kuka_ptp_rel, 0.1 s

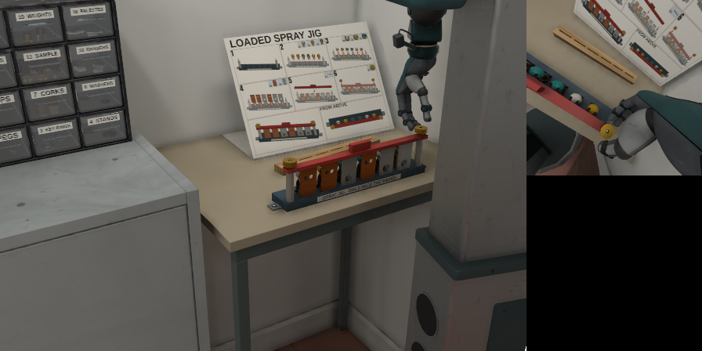R joints 15 69 112 -1 -23, 372 -83 122, -60 -8 -80, 79 10 -60, 38, tips 15 20 125, 23 73 125, 6 73 125. Torso joints 942. Base. Camera -722 516 551, 89 -20 -42, -23 -97 -2

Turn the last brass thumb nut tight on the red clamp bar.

PTP_REL {A1 -1.40, A2 -0.02, A3 0.57, A4 -0.59, A5 -10.60}
GRIP(37.4)
